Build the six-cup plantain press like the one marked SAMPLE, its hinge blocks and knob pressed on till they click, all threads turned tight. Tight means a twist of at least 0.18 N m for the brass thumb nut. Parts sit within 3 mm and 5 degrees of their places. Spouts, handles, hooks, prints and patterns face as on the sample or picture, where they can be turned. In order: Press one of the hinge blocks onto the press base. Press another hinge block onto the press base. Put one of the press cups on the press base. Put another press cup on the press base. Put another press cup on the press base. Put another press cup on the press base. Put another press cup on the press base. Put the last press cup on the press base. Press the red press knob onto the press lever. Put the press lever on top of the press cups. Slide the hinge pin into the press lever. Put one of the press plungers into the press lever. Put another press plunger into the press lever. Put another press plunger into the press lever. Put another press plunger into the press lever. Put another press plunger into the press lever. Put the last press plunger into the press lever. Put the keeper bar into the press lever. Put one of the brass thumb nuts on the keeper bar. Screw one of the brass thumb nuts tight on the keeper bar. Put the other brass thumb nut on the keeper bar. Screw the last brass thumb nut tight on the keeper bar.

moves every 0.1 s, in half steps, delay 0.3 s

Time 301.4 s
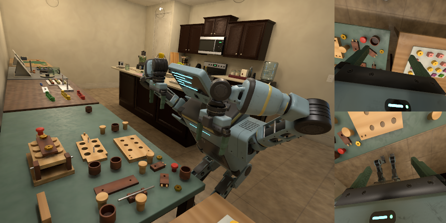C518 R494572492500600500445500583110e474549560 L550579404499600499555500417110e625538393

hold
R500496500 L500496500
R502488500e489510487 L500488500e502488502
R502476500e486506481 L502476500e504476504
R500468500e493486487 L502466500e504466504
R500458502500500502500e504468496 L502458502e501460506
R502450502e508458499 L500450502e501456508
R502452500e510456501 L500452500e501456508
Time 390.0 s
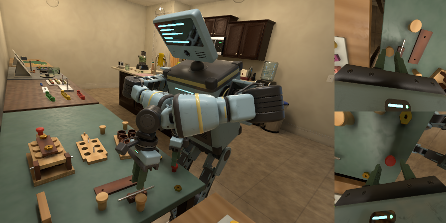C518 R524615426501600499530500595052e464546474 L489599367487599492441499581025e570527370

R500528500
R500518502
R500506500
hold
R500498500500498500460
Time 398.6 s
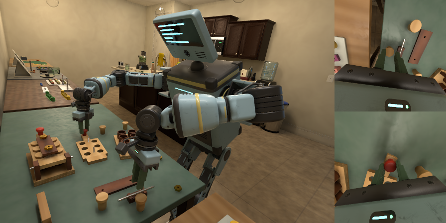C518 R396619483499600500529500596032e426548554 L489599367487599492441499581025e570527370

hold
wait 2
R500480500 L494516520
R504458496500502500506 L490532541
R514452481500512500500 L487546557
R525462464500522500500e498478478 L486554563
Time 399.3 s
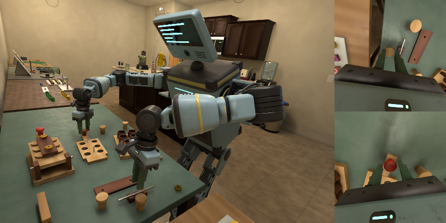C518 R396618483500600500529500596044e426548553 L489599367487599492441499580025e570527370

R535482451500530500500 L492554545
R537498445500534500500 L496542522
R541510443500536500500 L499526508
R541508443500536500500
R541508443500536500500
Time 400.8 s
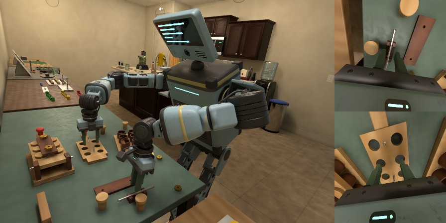C518 R418619453500600499581500558050e427548530 L485614381488599492441499580025e562532371

R500518500
R500534500
R500538502
R500532502
R500520500
hold
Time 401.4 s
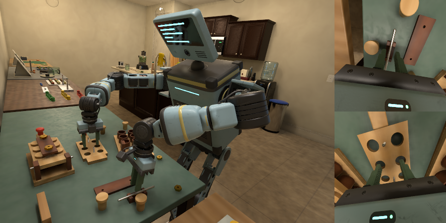C518 R418623453500600499581500558050e427550529 L485614381488599492441499580025e562532371

hold
R500500502500500500460
R500500502500500500460
R500500500500500500460
R500500500500500500469
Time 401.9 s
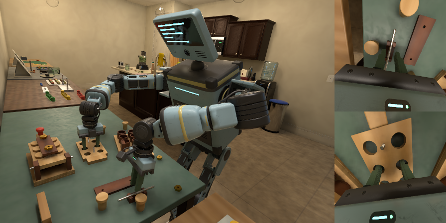C518 R418627453500600499581500558050e427552529 L485614381488599492441499580025e562532371

hold
hold
R500480500
R500458500
R500440498 L500500500
R500434500
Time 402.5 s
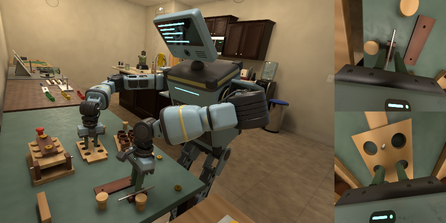C518 R418627454500600499581500558030e427552529 L485614381488599492441499580025e562532371

R502432500
R508436503
R527444514500506500500
R550456527500512500500e497472532
R569472536500514500500e497476536
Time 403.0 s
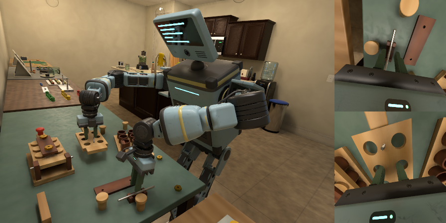C518 R418614454500600499581501558030e426546531 L485614381488599492441499580025e562532371

R581482541500518500500
R583490542502518498500
R575492537500516498500
R554504527500512500500
R531514517500506500500
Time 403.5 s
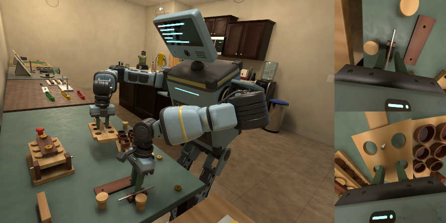C518 R432602461499600499587501549030e426540539 L485615381488599492441499581025e562533371

R515512507
hold
hold
R516500505500502502500
R531500513
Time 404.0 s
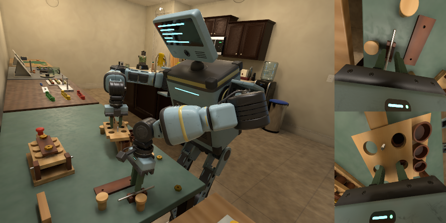C518 R445603468500600499591501541030e425540544 L485614381488599492441499580025e562532371

R542500520500500504500
R546498520500500504500e500492504
R546498520498500504500e502490500
R543500518
R531506513500500502500
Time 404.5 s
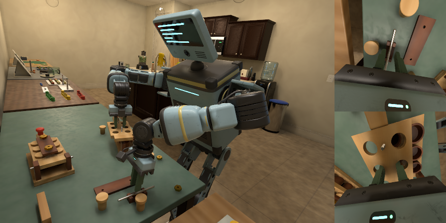C518 R451603471498600498591502540030e425540544 L485614381488599492441499580025e562532371

R519510508
hold
hold
hold
R500502500
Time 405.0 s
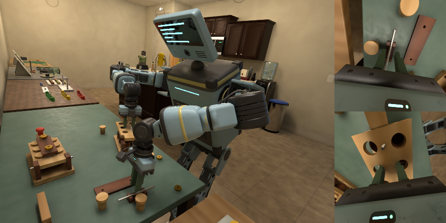C518 R460605475495600497591505540030e425540544 L485614381488599492441499580025e562532371

R500506500
R500506500
R500504500
R502504500
R504502502
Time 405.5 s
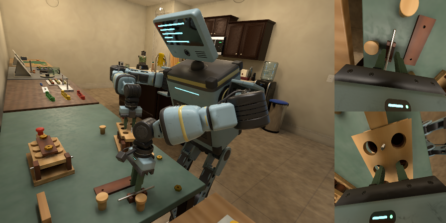C518 R461606475496600497591505540030e425540544 L485614381488599492441499580025e562532371

R504502502
R502504502502500496500
R500506500503500492500
R498508500503498494500
R498506500502498496500
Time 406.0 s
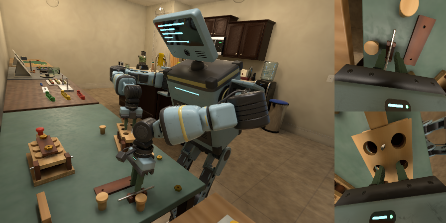C518 R461607475496600497592505540030e425541544 L485614381488599492441499580025e562532371

hold
hold
R500510500
R500520500
R500518500
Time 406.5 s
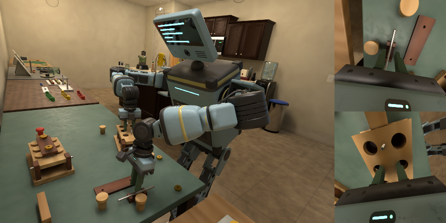C518 R461609475500600499591500541030e425542544 L485614381488599492441499580025e562532371

R500512500
hold
R500502500500502500519
hold
hold
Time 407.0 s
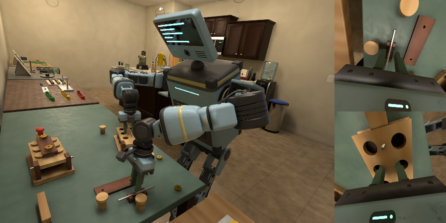C518 R461612475500600499591500541030e425545544 L485614381488599492441499580025e562532371

hold
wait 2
R500476500 L500516500
R500450500 L500532500
R500436500e502462504 L500538500
R498432502500498500506 L500532498500500500476
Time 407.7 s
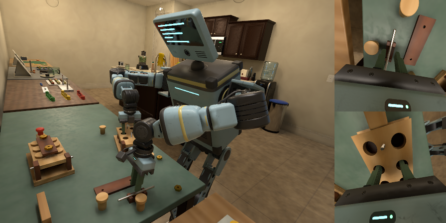C518 R461612475500600499592500540049e425545544 L485615381487599492441499580025e562532371

R483438511500492500500 L500518498
R464452523500484500500 L500506500
R440478537500474500500
R422500545502466500500
R413512548502462500500
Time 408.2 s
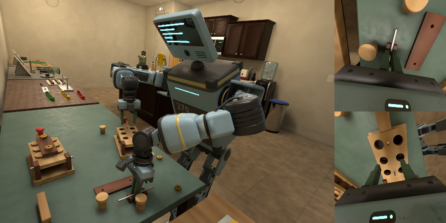C518 R458595477500600499590501544055e426537547 L485622381488599492441499580007e561536371

R413514548500462500500e514510568
R413514550500462500500e517506562 Le496494502
R415512549500462502500 L500502500
R415514549500462502500
R422520545502464500500
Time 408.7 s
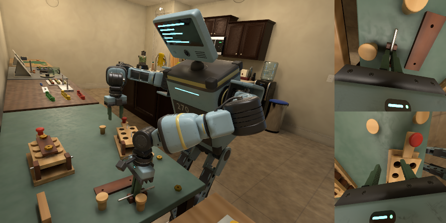C518 R436596489500600499571500570055e428539565 L485622381488599492441499580007e561537371

R443536533502474500500
R466552519500486502500
R485554507500494502500
R496546502
R500526498
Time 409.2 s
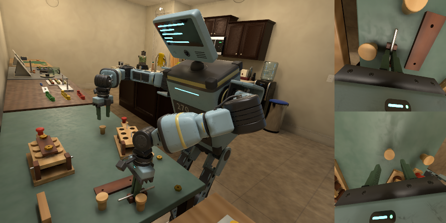C518 R416603500500600500547500588055e432542576 L485622381488599492441499581007e560536372

hold
hold
R500500500
L500498500
L500480502
L501458508500502500500
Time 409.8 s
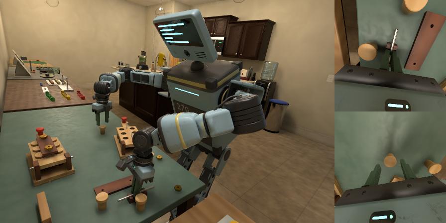C518 R415611501499600500546501589055e432545576 L485622381488599492441499581007e560536372

L507448531
L513452557500504500500
L515464580500506500500
L518472594500508500500
L521476600500508498500e478470516
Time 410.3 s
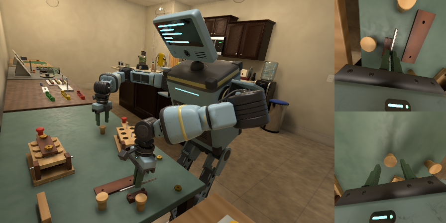C518 R415611500499600500546501589055e432545576 L486614386487599492442499581007e562532372

L521478602500506498500e470468521
L519478602500506500500
L519478600502508500500
L521476600502508500500
L521476600500506500500
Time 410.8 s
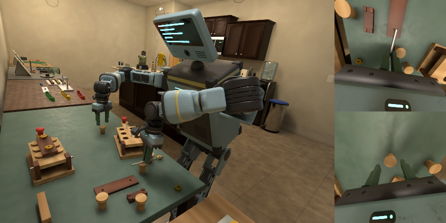C518 R415611501499600500546501589055e432545576 L491607409487599493447499585007e557523375

L519478600500508500500e450474544
L519478600500508498500e450470548
L521476600502506498500e449476554
L519480598502506500500e449482558
L516496586500508500500e451490552
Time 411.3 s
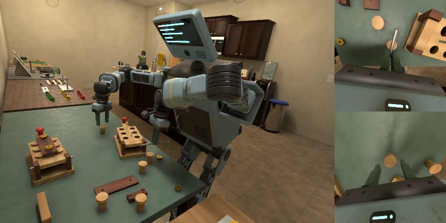C518 R415611501499600500546500589055e432545576 L496600440486599494454499589007e546517384

L514518568e454506546
L507542537502502500500e465522527
L501560512e475532512
Re500496500 L500556500
L500544498
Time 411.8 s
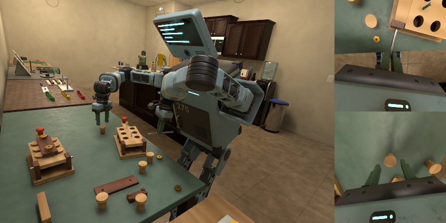C518 R415611501499600500546501589055e432545576 L501600463487599495458499591007e532514399

L498520500
hold
L500500500
hold
hold
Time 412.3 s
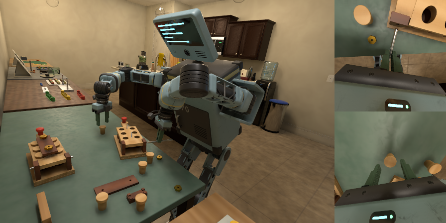C518 R415611501499600500546500589055e432544576 L501611464486599495458498591007e527521401

L496498498
L492498495
L490500495
L490500497
L490500497
L490500495
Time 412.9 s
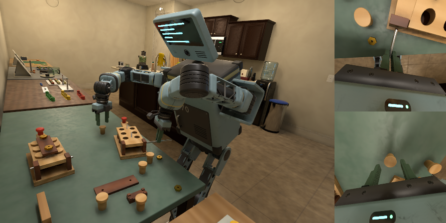C518 R415611501499600500546501589055e432544576 L500611463486599495458499591007e527521401

L490500495
L492500495
L490500497
L490498497
L490498495
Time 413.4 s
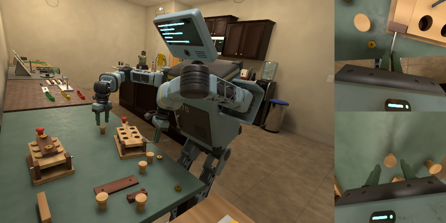C518 R415611501499600500546501589055e432544576 L497611462486599495458499591007e527521401

L490500495
L492500497
L492500497
L494500497
hold
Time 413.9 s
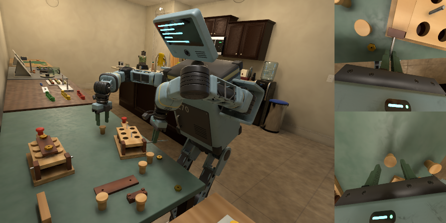C518 R415611501499600500546501589055e432544576 L494611461486599495458498591007e527522400

hold
L488500495
L477500490
L473500488
L475498490
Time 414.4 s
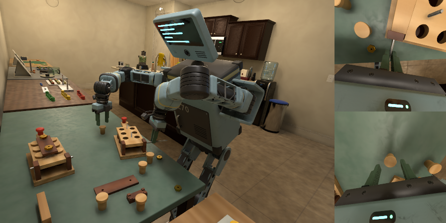C518 R415611501499600500546501589055e432544576 L493611460486599495458499591007e527522400

L484498495
L494500497500500500511
hold
hold
hold
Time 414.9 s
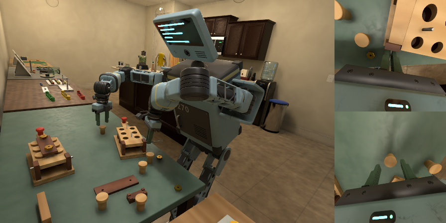C518 R415611501499600500546500589055e432544576 L488611458487599495458499591007e527523399

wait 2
L519502510500500498500
L541502518503500494500
L554504523503500490500
L560504525503500490500
L562506528505500490500e495500508
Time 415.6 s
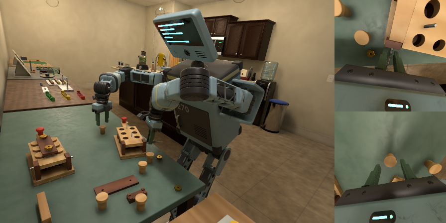C518 R415611501499600500546500589055e432544576 L490611459488599496458499591018e527523399

L560506525505500490500
L550504521503500490500
L537500515503500492500
L519502510
hold
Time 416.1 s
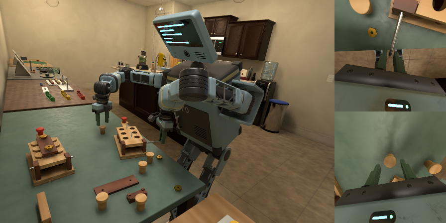C518 R415611501499600500546501589055e431545576 L506613466496600499458499591018e527524400

L500500500
L500500500500500500482
hold
hold
hold
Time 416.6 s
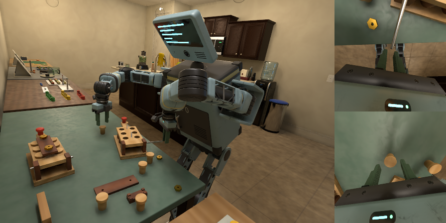C518 R415611501499600500546501589055e431545576 L510613468499600501458499591018e526524400

L498500498
L492500495
L483500492
L475500490
L469500487
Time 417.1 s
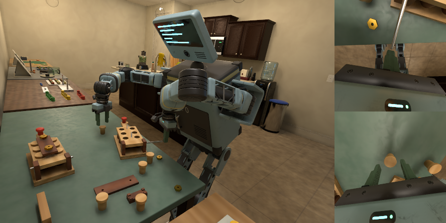C518 R415611501499600500546501589055e431545576 L510613467499600500458499591000e526524400

L465500485
L465500485
L467500485
L471500487
L483500492
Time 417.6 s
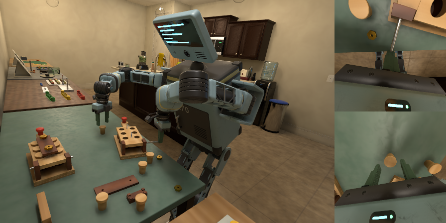C518 R415611501499600500546501589055e431545576 L502613464499600501458499591000e527525399

hold
hold
hold
L498500500
L492500497
L490500495
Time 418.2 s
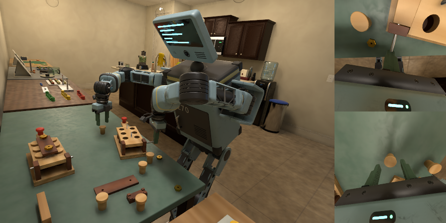C518 R415611501499600500546501589055e431545576 L497613462499600501458499591000e527526398

L490500495e500494504
L490500495
R500500500 L490500497
L490502497
L490500495
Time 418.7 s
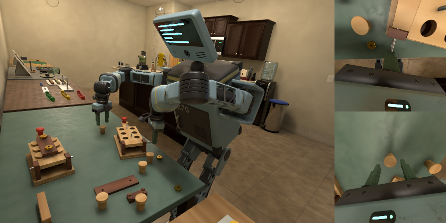C518 R415611501499600500546501589055e432545576 L495612461499600500458499591000e527526398

L490500495
L490500495
L490500497
L490500497
L490500495
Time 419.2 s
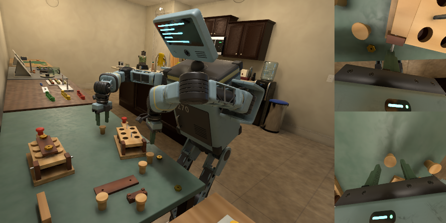C518 R415611501499600500546500589055e432545576 L492613460499600501458499591000e527526398

L490500495
L492500495
hold
L498500500
hold
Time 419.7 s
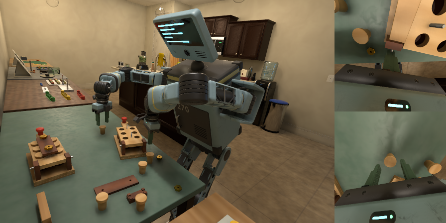C518 R415611501499600500546501589055e432545576 L490613458499600501458499591000e527527398

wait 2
R500514500 L512494505
R500528500 L521486510
R500530500 L515468507
R500524500500500500460 L504450502
R500514500498500500460 L498438496
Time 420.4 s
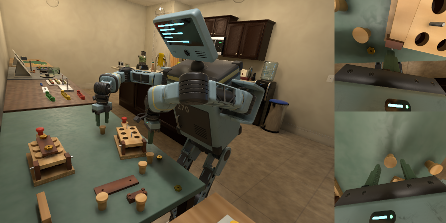C518 R415613501499600500546501589055e432545576 L491612459499600500458499591000e527527398

R500506500500500500460 L497438490500500500540
R500502500500500500462 L487454465500500500540
L476476436500502498540
L470496413500502498536
L467512403500500500500
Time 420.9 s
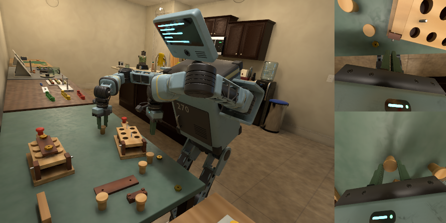C518 R415617500499600500546501589037e431547575 L492597458499600501458499591012e531519397

L465518398e533518463
L463520398e527520470
L463518398e524520474
L463518398
L463518398
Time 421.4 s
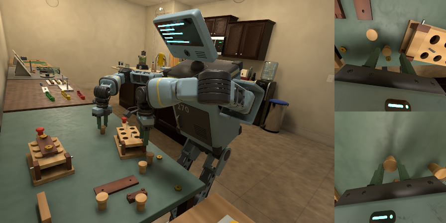C518 R415617500499600499546501589036e431547575 L483598432499600501459499591055e540522387

L465522400500502500500
L465518400
L463518400
L463518400
L463518400
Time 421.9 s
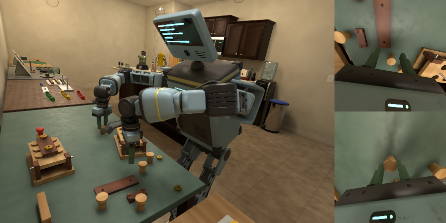C518 R415617500499600499546501589036e431547575 L474603404499600501459499591055e545530381

L465518402
L466516411
L472512431
L480508454498502502500
L488504479
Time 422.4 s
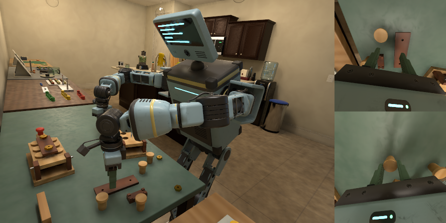C518 R415617500499600499546501589036e431547575 L465609376499600501459499591055e541539382

hold
hold
hold
R500480500
R500458500
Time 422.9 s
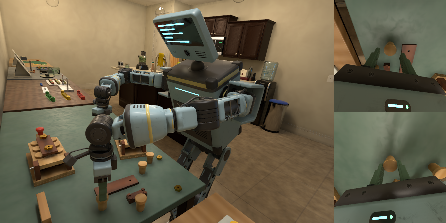C518 R415617500499600499546501589036e431547575 L461610368499600500460499592055e535543386

R500442500
R502438500
R502434500
R502434498e500476498
R515438493500498500500e499474492
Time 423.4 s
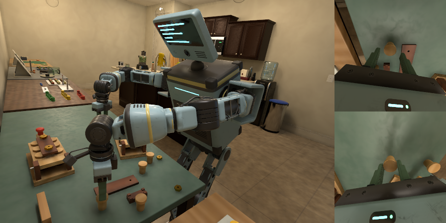C518 R415610501499600499546501589036e432545577 L461610368499600500460499592055e535543386

R531442485500496500500
R553450473500494500500
R572458462500494500500
R580462459500494498500
R582464457500492498500
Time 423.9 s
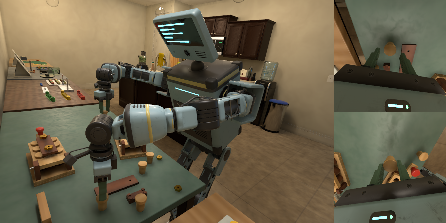C518 R420591498499600499544501590036e432539576 L461610368499600500460499592055e535543386

R580466459500492500500e488472451
R574476462500494500500e490474451
R552508475500496498500e493490461
R527542486
R510560495500498500500
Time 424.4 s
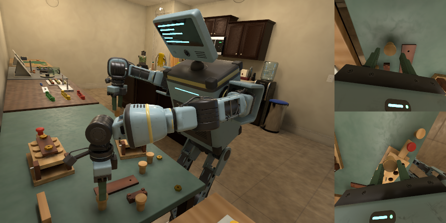C518 R442581487499600499538501592036e429533565 L461610368499600500460499592055e535543386

R502562498
R500554500
R500542500
R500522500
hold
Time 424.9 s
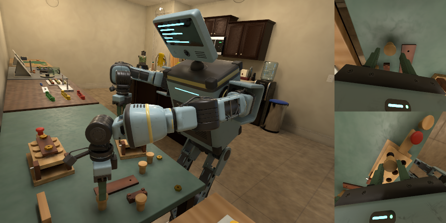C518 R448593484500600500536500593036e427536560 L461610368499600500460499592055e535543386

hold
hold
R500504500
R500508500
R500510500
R500510500
